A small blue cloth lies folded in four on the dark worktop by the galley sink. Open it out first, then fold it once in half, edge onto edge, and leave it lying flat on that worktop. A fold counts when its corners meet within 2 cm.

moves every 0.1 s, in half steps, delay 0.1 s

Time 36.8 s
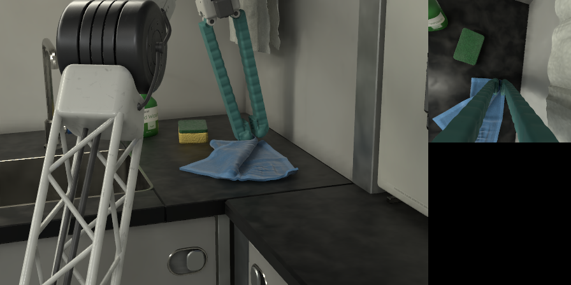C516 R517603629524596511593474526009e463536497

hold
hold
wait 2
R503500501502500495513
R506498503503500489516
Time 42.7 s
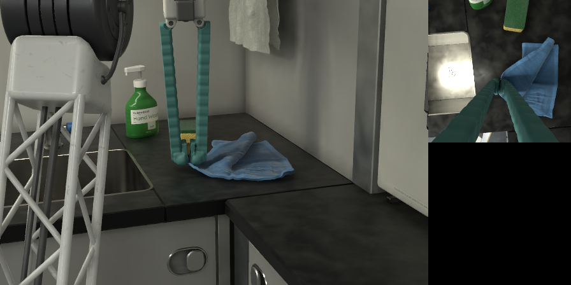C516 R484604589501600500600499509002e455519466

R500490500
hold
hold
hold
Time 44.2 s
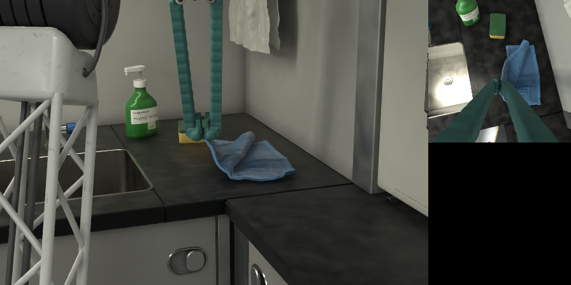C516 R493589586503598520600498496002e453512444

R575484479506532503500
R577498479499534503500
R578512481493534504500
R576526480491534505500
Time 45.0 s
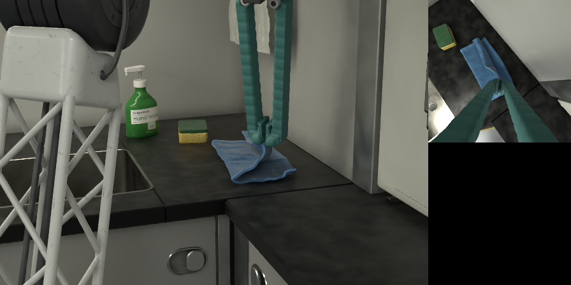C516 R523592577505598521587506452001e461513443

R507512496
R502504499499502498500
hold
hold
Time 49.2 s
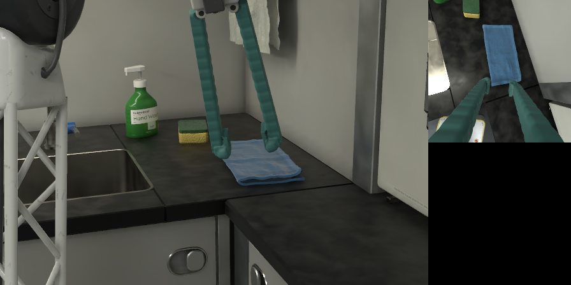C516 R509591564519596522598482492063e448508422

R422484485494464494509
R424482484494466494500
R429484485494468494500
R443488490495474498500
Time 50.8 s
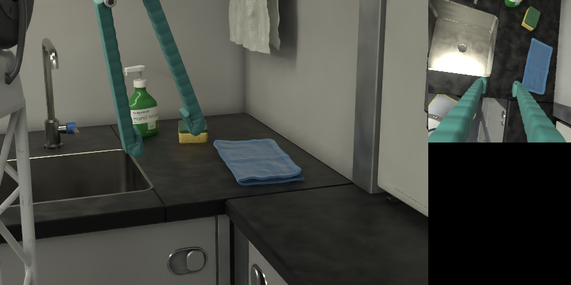C516 R474585556520595523592474529085e441507406

hold
hold
R502500499
hold
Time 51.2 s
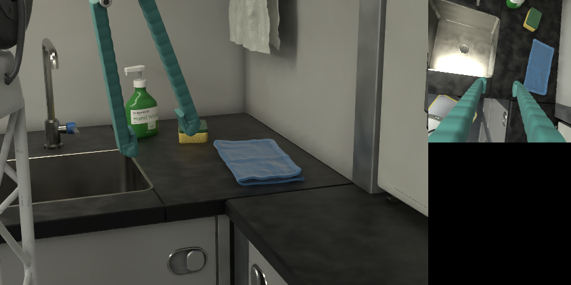C516 R473585556519595524592474529085e441507405

hold
hold
hold
hold
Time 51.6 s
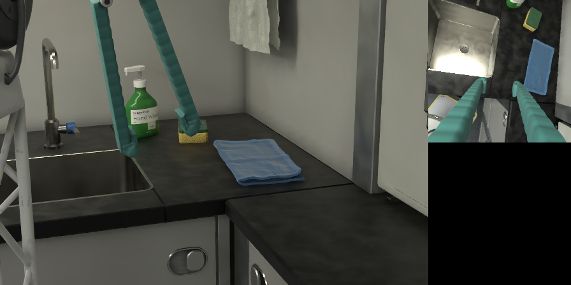C516 R473585556519595523592475529085e441507405

hold
hold
hold
hold
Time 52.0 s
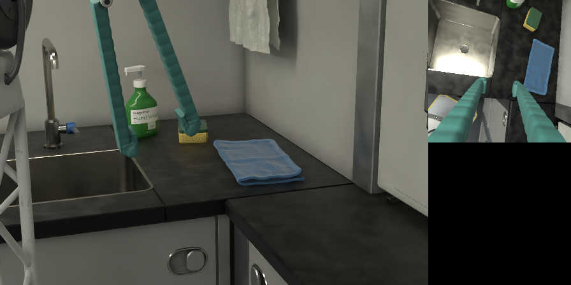C516 R473585556519595523592475529085e441507405

done
